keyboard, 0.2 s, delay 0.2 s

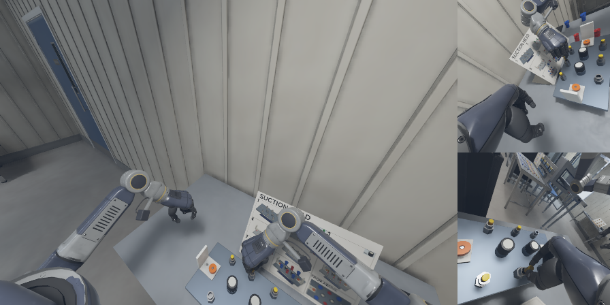R 82 621 229, -4 100 0, -94 -4 -34, 1, tips 15 34 124, 16 56 125, 7 45 63, -10 43 56, -22 41 51. L -166 523 355, 0 100 0, -96 0 -27, 22, tips 15 -21 124, 15 -73 125, 6 -43 74, -10 -40 66, -21 -39 60. Base. Camera 765, 0 54 84, 100 0 0

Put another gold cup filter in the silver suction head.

R> f5 x1 L> x1
